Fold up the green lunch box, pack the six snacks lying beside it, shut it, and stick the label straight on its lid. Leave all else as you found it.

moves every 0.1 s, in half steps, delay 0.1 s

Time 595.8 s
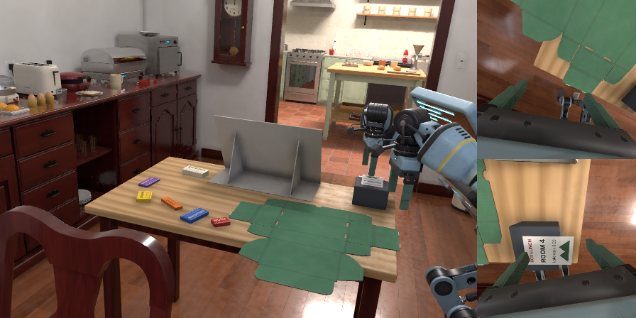C519 R631631618500600500509500600110e663610681 L616613511499600500510500600110e665594462

hold
R500498500 L500498500
R500490500e502492499 L502490501e502492501
R502482501e504482499 L502482501e504482501
R502476499e507474498 L502474501e506474502
R502470501e507468498 L500470500e506468502
R500462500e509462496 L500464500e506462502
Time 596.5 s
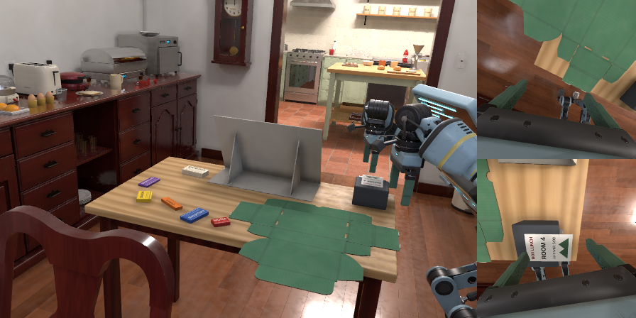C519 R631627618500600500509500600110e664607680 L617609511499600500510500600110e665590462

R500456500499500502500e512456495 L502456501e508456502
R500452500e510452494 L502450499499500502500e507454504
R500446500e508450492 L500446500e506454508
R500452500e508456492 L498452499e504458507
R500458500e508458494 L500458500e505458505
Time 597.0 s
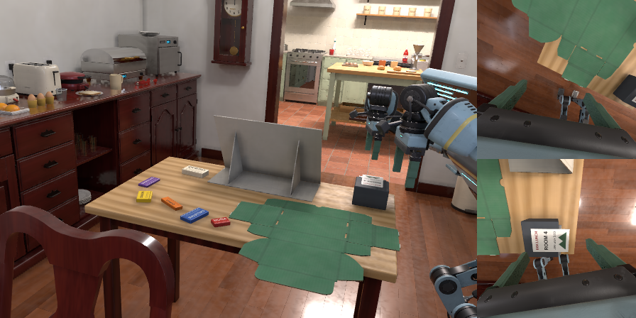C519 R631614618499600500509500600110e666594679 L617596511498600500510501600110e667578464

R500460500e508458494 L500460500e507458504
R500462500e507460496 L500462500e505460504
R500458500e508458494 L500458500e505460504
R500456500e508456494 L500456500e505456505
R500460500e507458496 L500460500e505458504
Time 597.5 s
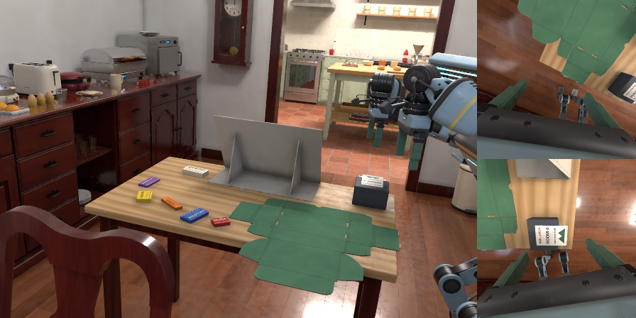C519 R631602618499600500509500600110e669582677 L617584511499600500510501600110e668566465

R500460500e507458496 L500462500e505458504
R498456499e507456496 L498458499e505456505
R500456500e506456493 L498456499e505456505
R500456500e505456495 L500454500e505456505
R500460500e505456495 L500458500e505458504
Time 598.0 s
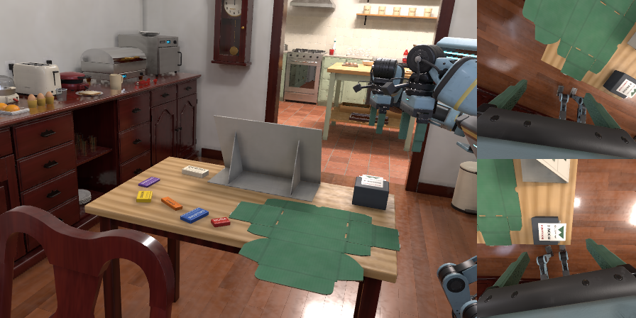C519 R631590618499600500509500600110e671570676 L617572511499600500510501600110e669554467

R500458500e505456495 L500458500e505458504
R500456500e505456495 L500456500e505458505
R500458500e505458495 L500460500e505460505
R500464500e505464497 L500466500e503464503
R498462499e503462497 L500462500e503462503
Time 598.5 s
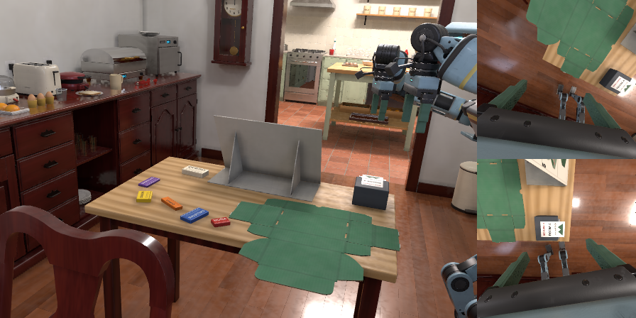C519 R631578618499600500509500600110e672558675 L617560511499600500510501600110e671542468

R498456499e505456495 L500454500e505456505
R500458500e505458495 L500458500e505458505
R502460501e505462497 L500462500e503462503
R500460500e505460497 L500460500e503460503
R500454500e505454495 L500454500e505454504
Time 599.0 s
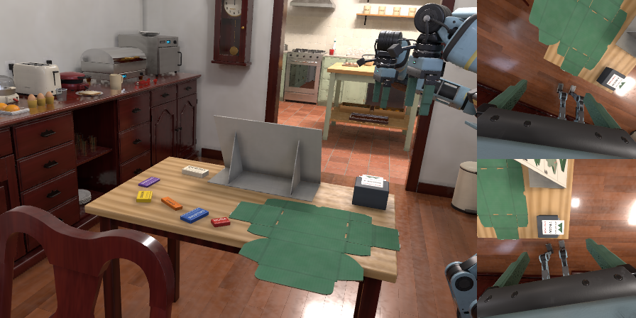C519 R631567618499600500509500600110e674547674 L617549511499600500510501600110e672531470

R500452500e508454494 L500452500e505454505
R500456500e508454494 L500456500e505456505
R500458500e508456494 L500458500e505456505
R500458500e508456494 L500458500e507456506
R500462500e510460494 L500462500e507460506
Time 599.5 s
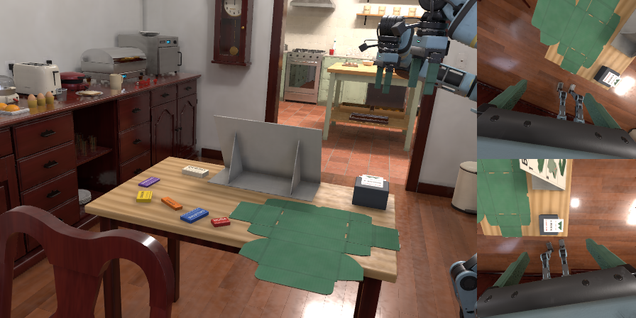C519 R631554618499600500509500600110e676535672 L617537511499600499510501600110e673519471

R500470500e510466494 L500470500e505464504
R500478500e510468494 L498478499e507468504
R498486499e507478496 L496486501e505478504
R498498501501500498500e503494497 L498498501501500498500e499494504
R498498501 L498498499
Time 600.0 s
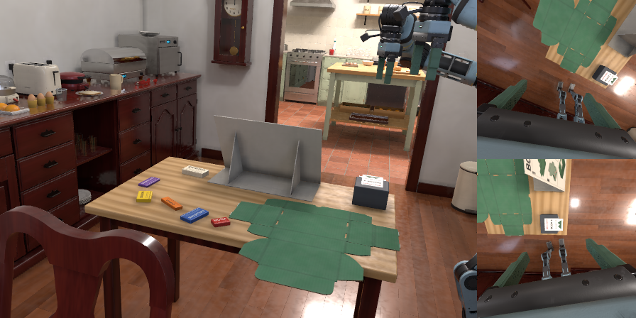C519 R631547618500600500509500600110e678526671 L616530511499600499510501600110e674510472

hold
hold
L502496501
hold
B501501500
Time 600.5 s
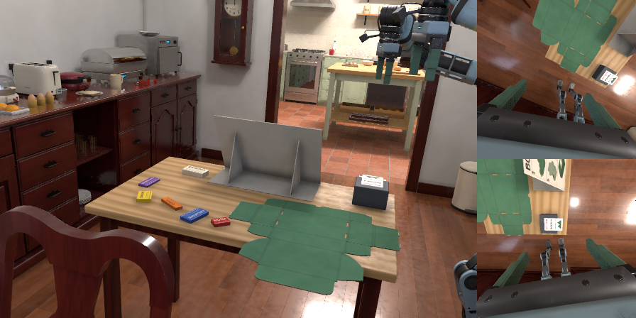C519 R631547618500600500509500600110e678526671 L616530511499600500510500600110e674510473

B504505501
B509511502
R497500495 B514517504
B519523505
B523528506
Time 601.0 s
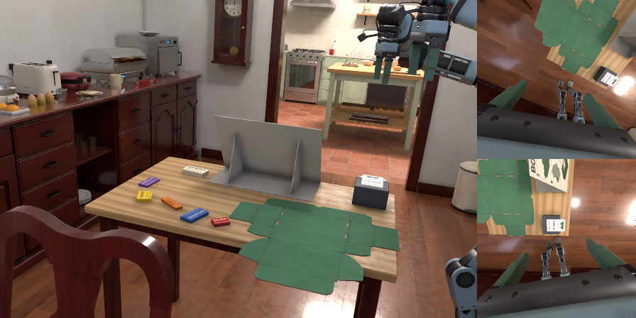C519 R627547614500600500508500600110e674526666 L613529506499600500509500600110e671510468

B526531506
B528533507
B528534507
B528533507
B527532506
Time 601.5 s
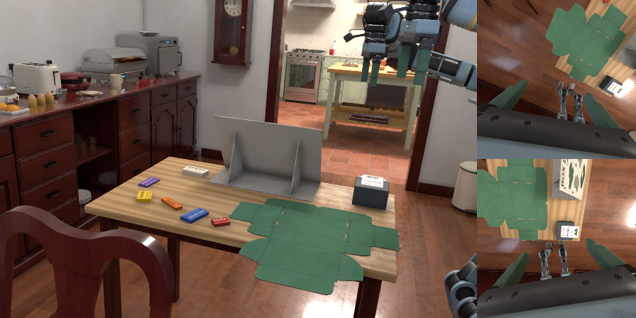C519 R610547594500600500506500600110e655526648 L598530486499600500507500600110e658510450

B524529506
B521525505
B517520504
B512514503
B506508502
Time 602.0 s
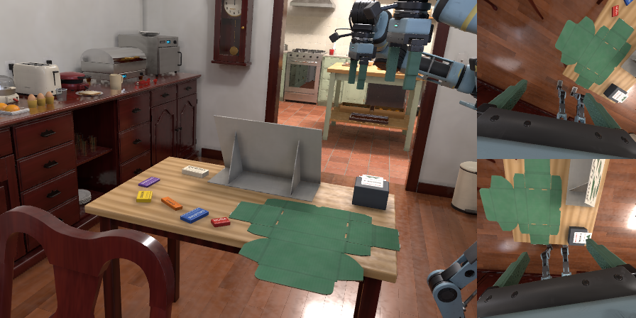C519 R595547577500600500504500600110e640526632 L586530468500600500505500600110e646510434

hold
hold
hold
hold
hold
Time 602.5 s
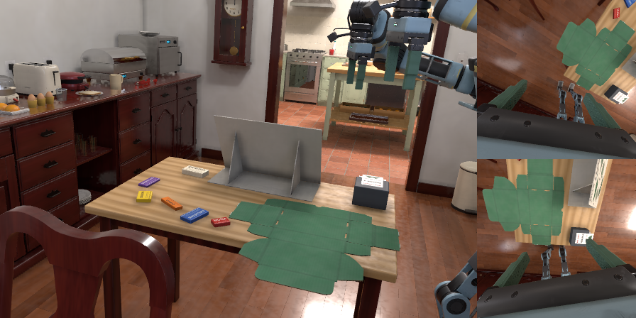C519 R594547575500600500504500600110e638526630 L585529467499600500504500600110e645510432

hold
hold
hold
hold
hold
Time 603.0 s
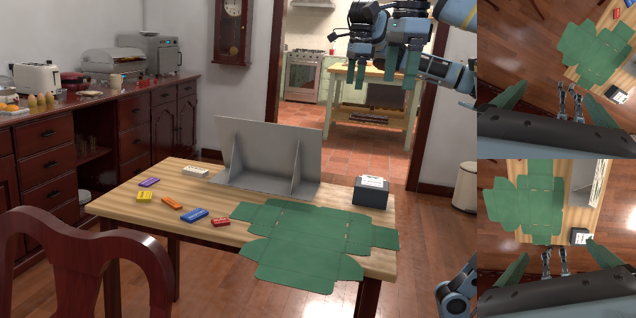C519 R594547575500600500504500600110e638526629 L585530467499600500504500600110e645510432

R493530494500502500460e503500505 L511526520500502500460e507500490
R484564489501506502460e504500509 L523554544500504500460e514498481
R479590486501508504460e504498509 L529576558500504500460e509504482
R475602485501508504460e499512504 L535588568500506500460e499518487
R473606484501508504460e491534495 L538594573500506500460e491526493
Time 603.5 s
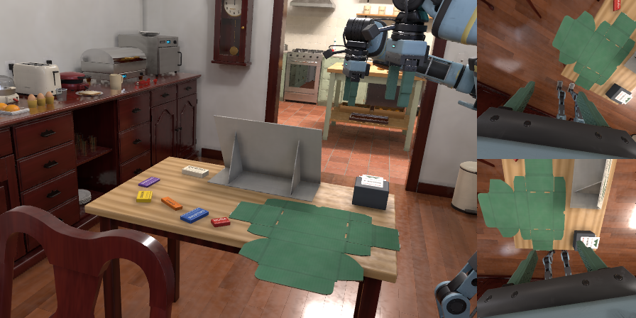C519 R590562572498600501508499600069e638526631 L590543476499600499507501600075e647510429

R474610482499510504460e486550490 L540596574501506498460e485530502
R474608482499510504460e487552486 L540594574502506499460e481530509
R474610482501508504467e488560482 L540594574502506501462e475534516
R472610482500508506500 L538594573500506500500e470540525
R472608482500510506500 L538594573501506498500e469540531
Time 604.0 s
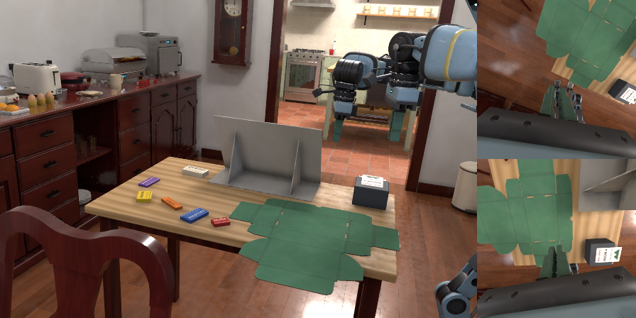C519 R583593567495600502516499599000e635539627 L601569497499600499513501599003e642518430

R474608482501510504500 L538594573502506501500e469538537
R474610482501510504500 L538594571500506500500e469536543
R474608482500510506500 L538592571500506500500e469538551
R474608482500508506500 L540594574502506501500e469542558
R471610484501508504500 L540596574502508499500e472546563
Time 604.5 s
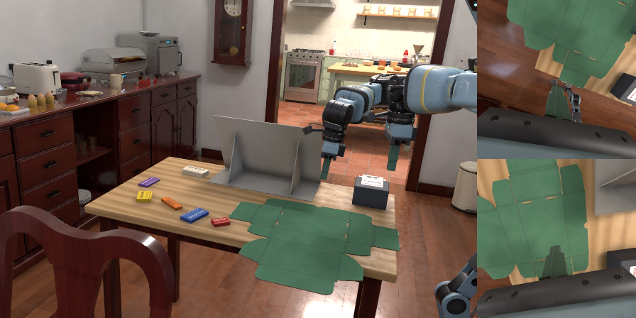C519 R575624562491599504526499597000e633554618 L611596517500600499519501598000e633529442

R474608482501510504500 L538594571500506500500e475550568
R477592485500508506500 L536592570500506500500e479550573
R482574489499506504500 L540596572500506500500e483556574
R487538494 L538592573502506501500e489558576
R497512497499500502500 L540594574502506501500e497562578
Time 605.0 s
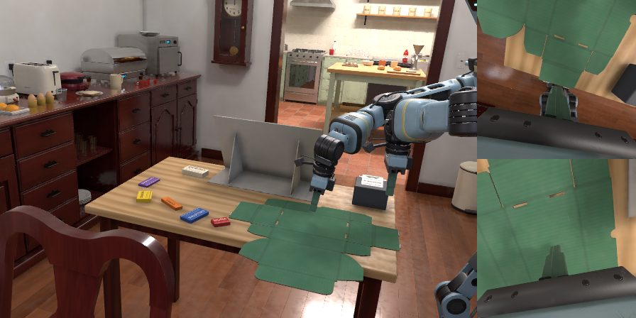C519 R570649559488599504533500595000e634569602 L622622537500600499525501597000e626543462

L538592571502506501500e504562580
L538592571500506500500
L533582561500506500500
L526562547
L514534525502502501500
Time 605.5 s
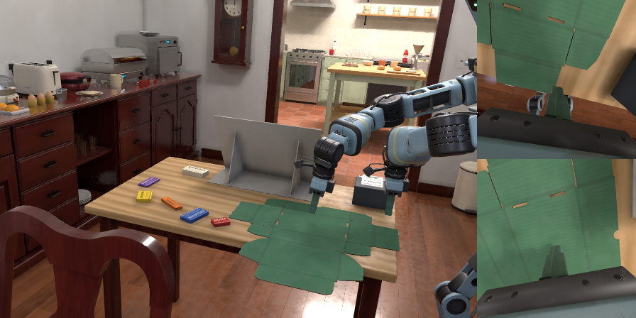C519 R569649559487599504532500595000e635569601 L631646556501600499530500595000e628560484

L504510507
hold
hold
R498522499 L501524502
R498542499 L505544505
R498544499 L505544504e508522515
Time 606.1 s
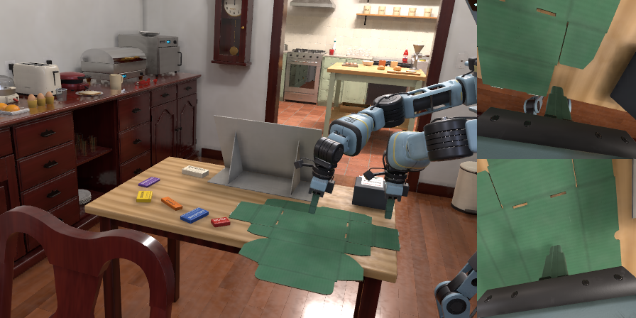C519 R569650558487599504532500595000e635570600 L633651558500600500531500595000e629565488

R496530501 L502530501
R500516500 L500516500
hold
hold
R513510491 L513504491
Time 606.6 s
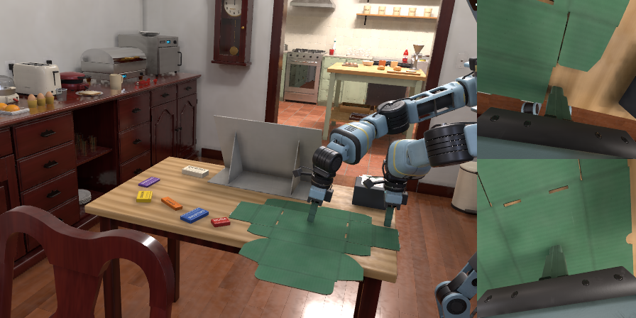C519 R569656558487599504532500595000e636574595 L633657559500600500530500595000e631568490

R528510483 L528498483
R543510475 L541498474
R550510469 L542498470500500500500
R553510467 L542496470
R550508469 L541500472
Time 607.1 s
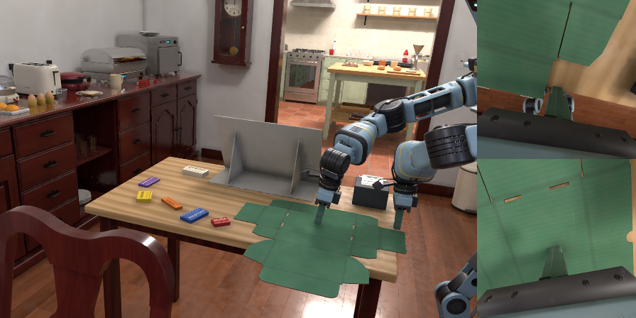C519 R575656554486599505532500595000e636574601 L641657554500600500531500595000e630568485

R546508471 L536512475e499502489
R536508477 L531520480
R525508486 L518514488
hold
L500502500
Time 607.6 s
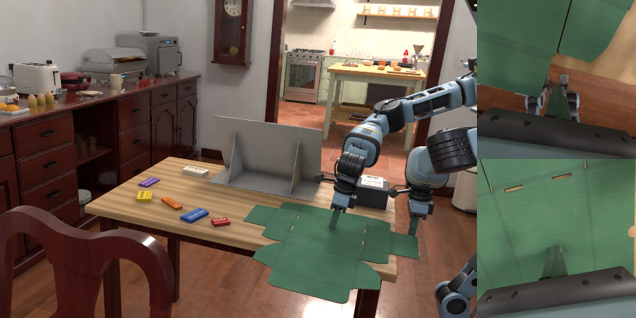C519 R585656548486599505532500595000e636575603 L650660548500600500531500595000e630569482

hold
hold
hold
R520508489e499498498 L486500477500510500500
R535510479 L476500452500518500500
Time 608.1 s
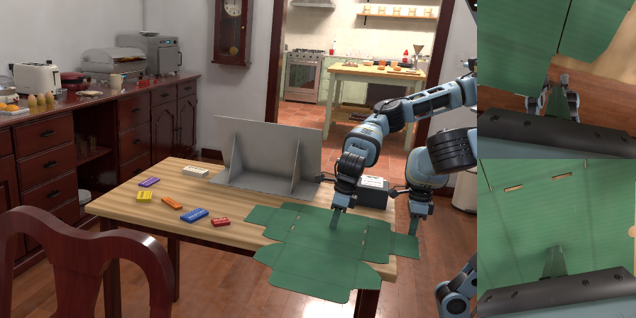C519 R585656548486599504532500595000e636575603 L650660548500600500532500595000e630570482

R546510469 L495500436500520500500
R552510465501500498500 L519500433500520500500
R550510464 L523500427500522500500e496482449
R543510464 L517500424500524500500e496476447
R538510467 L509500417500528500500e504488428
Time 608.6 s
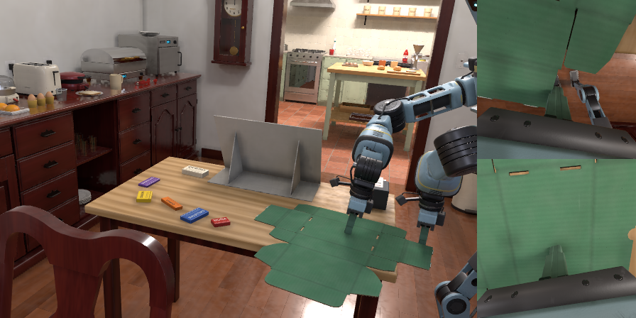C519 R596656539486599505533500595000e636575602 L651660529500600500550500586000e628565469

R536510469 L501500415498530499500e518508405
R530510473 L495500422498528499500e524510409
R521510479 L491502437500524500500e521504427
R512510489 L493502465500514500500e513502460
L495500488e506500487
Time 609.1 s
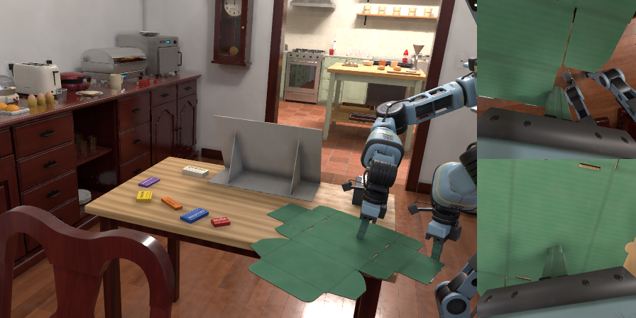C519 R603657532486599505533500595000e637576598 L651660510500600500570500571000e633565447

hold
hold
R507510490 L494500486500506500500e507504481
R512510479 L488500468500512500500e518506459
R516510465 L486500448500518500500e525498443
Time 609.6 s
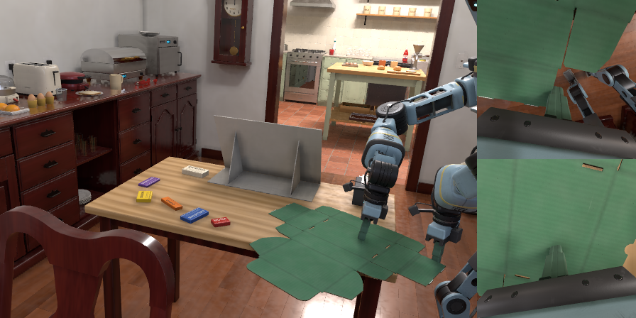C519 R604657531486599505533500595000e637576597 L650660507500600500573500568000e634565443

R515510461 L484500433500524500500e536496431
R515510463 L480502430500528500500e544498425
R512510466 L473502432500530500500e539490436
R507510469 L466502436500530500500e531482449
R504510470 L459500439499530502500e532484453
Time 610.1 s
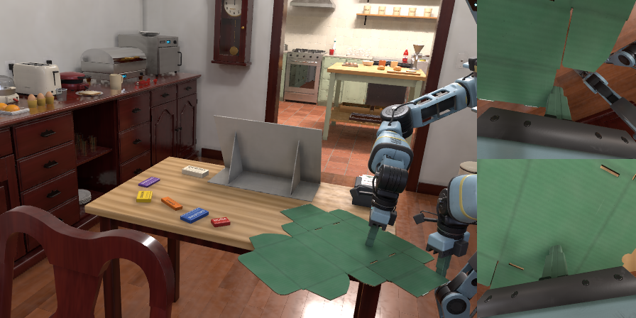C519 R606656522487599505533500595000e638577589 L645660490501600500588499548000e644564426

R500510471 L454500443499530502500e527482464
R499510473 L450500449500530500500e523486471
R498510479 L452500457500528500500e519494476
R496510484 L461502468500522500500e510496486
L474500482499512502500e503494497
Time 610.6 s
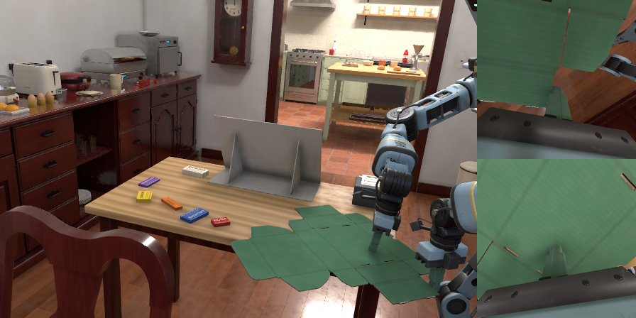C519 R607656515487599505532500595000e640577581 L634660476500600500597500523000e651560416

Le500498500
hold
hold
hold
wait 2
L499502502
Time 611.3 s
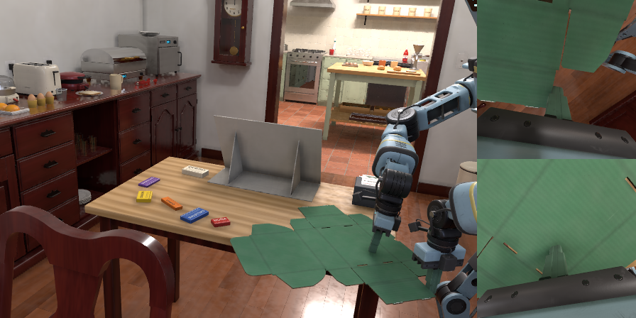C519 R606656514487599504532500595000e640577580 L631660475499600500598501519000e652560415

hold
hold
hold
R500508500496500501500 L487500494
R503508497491500504500 L472500488501504498500
R505506495488500505500 L457500482500514500500
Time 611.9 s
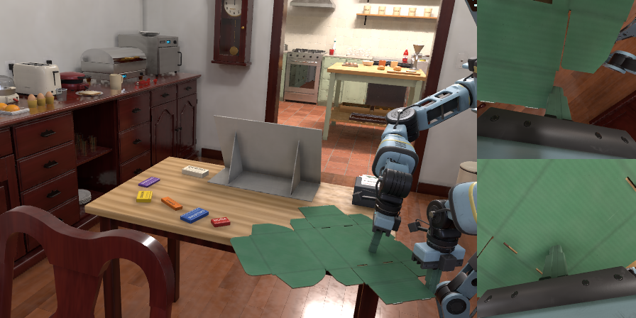C519 R606656514486599503532502595000e640577581 L631660474500600500598500519000e651560415

R505506495487500503500 L448500479500526500500
R504506495489500503500 L444500478500530500500
R505506497491500504500 L445500480499530502500
R504506499491500502500 L452500486499526502500
R502506501493500502500 L459500491500520500500
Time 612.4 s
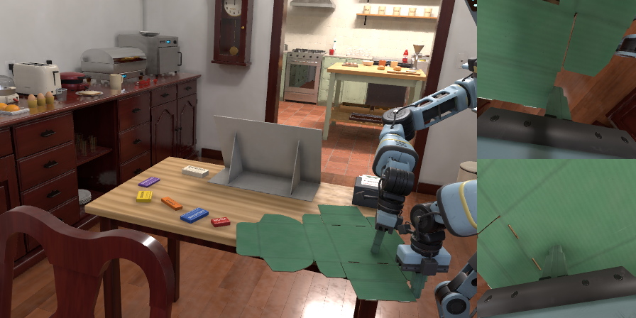C519 R607656512483598493532513594000e639579587 L618660469500600500600500497000e649558417

L476500495500512500500
L492500498
hold
hold
R499492502501500498540e496488499 L507498498
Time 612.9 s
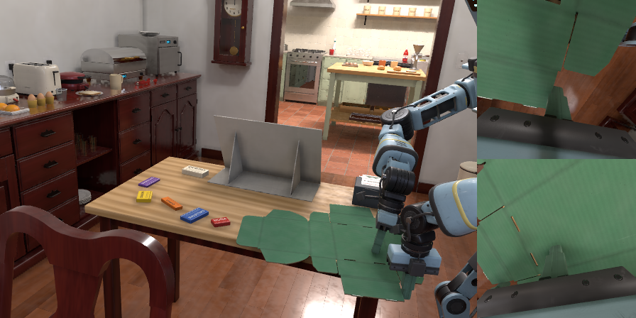C519 R608656512482598489532516593000e639579589 L613660468500600500599500487000e648557418

R499480504502496501540 L516488496
R492470508504478501540 L524460496
R487468515504454501540 L527440501e517464476
R473474530506432502540 L528454527499500496500
R460486545508420502540 L533484553498500493500
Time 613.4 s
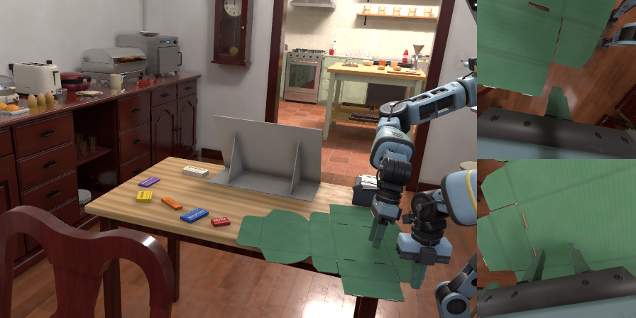C519 R606650515484598488507513599052e637574592 L618650468500600500599500487000e651552414

R455494550507416504540 L540496574498500491500
R457496548505418505526e491482531 L545494583499500489500
R460498547505418505500e494484527 L548494586499500489500e457510556
R460500547503420505500e498492522 L546494586498500491500e458510561
R458502546500422506500e500496521 L545494585501502490500e462514562
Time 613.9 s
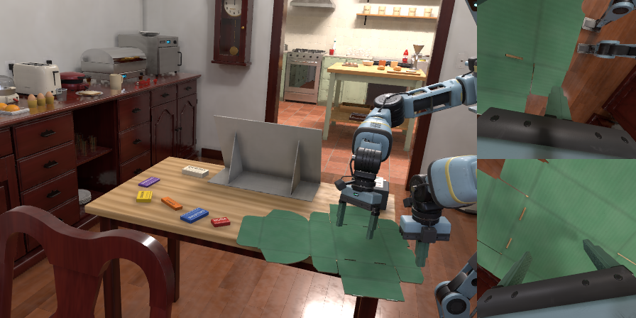C519 R594649528491598484435506575100e634569600 L629648489508600498599492487000e642554424

R458500544500422508500 L545496585501502490500e465516565
R463500542502426509500 L544496579498500491500
R469500537500436508500 L537496569498500491500
R478514527498454506500 L526496549
R488534511499478502500 L512498522
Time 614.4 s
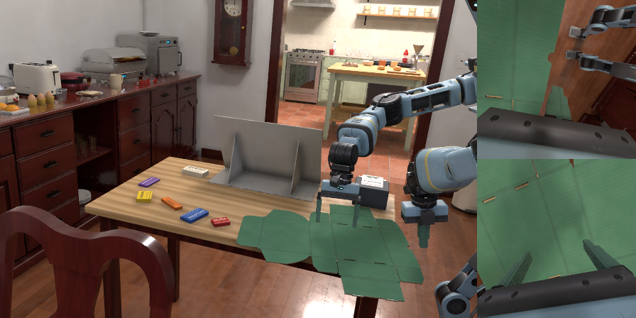C519 R583650540497598479401500516100e635570605 L641647511517599497598483486000e633558443

R498544501
R501536498
R500524500
hold
hold
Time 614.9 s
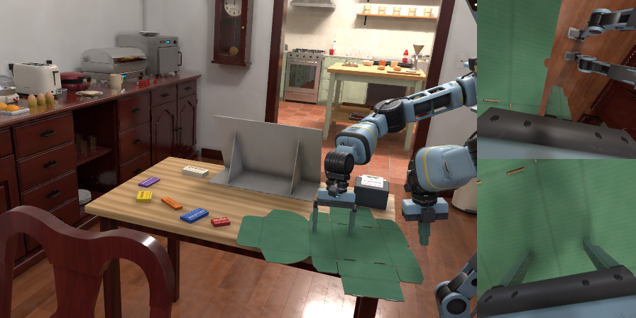C519 R583656540497598479401500514099e636574601 L642646512517599497598483486000e632558444

hold
hold
hold
L498500499
L496500499
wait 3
R502516501 L498534501
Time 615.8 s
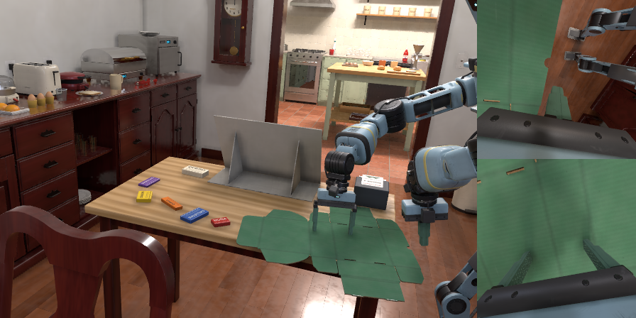C519 R583656540497598479401500514099e636574601 L641647512517599497598483486000e632559444

R502522501 L498566501
R502524501 L498560501
L491536502e499516512
L483518501
L479504502
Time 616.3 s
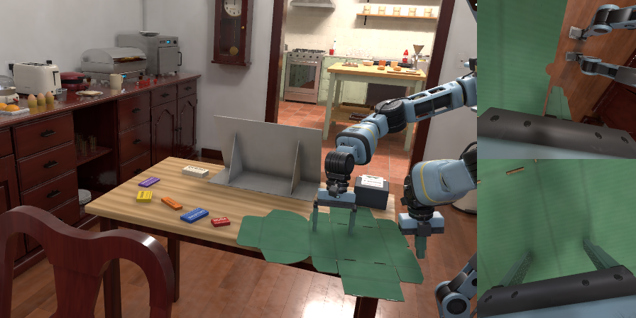C519 R583656540497598479401500514099e636575601 L641658512517599497598483486000e633565447

L482498503
L487494501
L487482503
L485470502
L481460503
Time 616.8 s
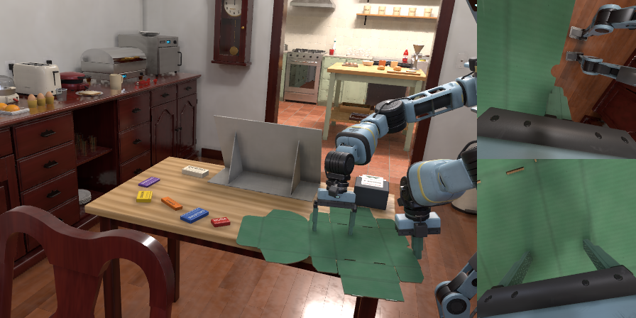C519 R583656540497598479401500514099e636575601 L639657512517598497597482486000e633565447

L476454506
R504524501 L471456506502500507500
L467460507503500513500
L464468509503498518500
L462474508505498518500e497472497
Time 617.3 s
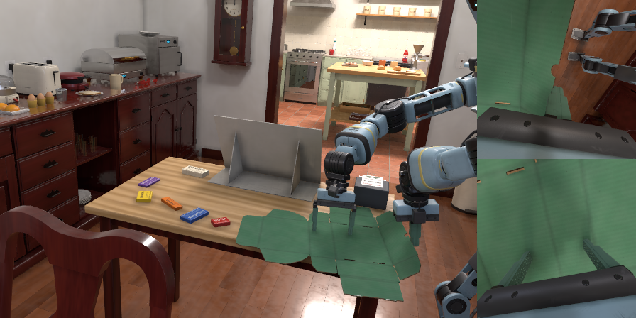C519 R582656540497598479401500514099e636575601 L635647513513599497598486486000e632558445

L458478509505500520500e496476499
L454482508504500524500e498484499
L452490509504500522500e500490500
L448496508503500519500
L446506508503500519500
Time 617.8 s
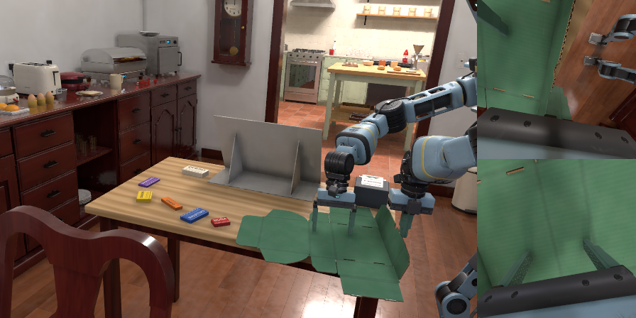C519 R582656540497598479401500514099e636575601 L625642514495600500599505486000e631553444

L448514508503500519500
L450522507503500519500
L453528505504500522500
L460534503
L468536503501500504500
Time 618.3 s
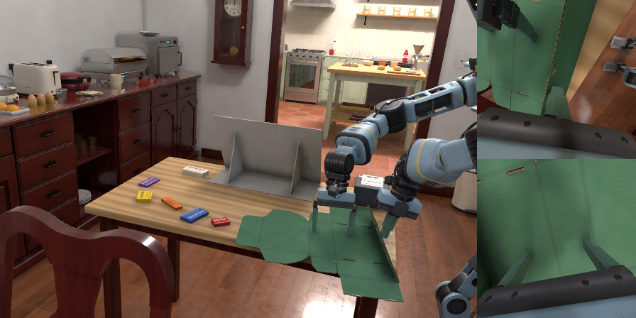C519 R582656540497598479401500514099e636574601 L612645516476597503596524486000e631556446

L477534502
L479536500
L482536499
L486532498
hold
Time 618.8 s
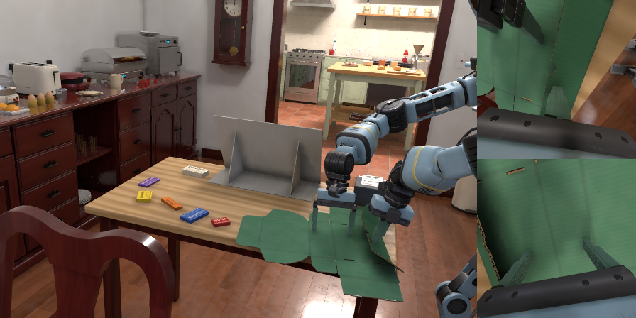C519 R582656540496598479401499514099e637575600 L608649517474596504596526487000e631559448

L490522497e497504510
L501502496497500495500
L516482496498500491500
L533468493499500487500
L548464491498500485500
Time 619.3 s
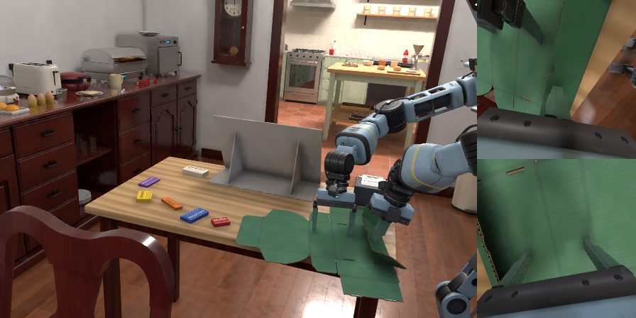C519 R582656540497598479401500514099e636574601 L609648517477597503596524486000e631557448

L555472490496500484500
L558484492497500482500
L565494491498500485500e503494490
L565500489499500489500e503500490
L541502493e502502494
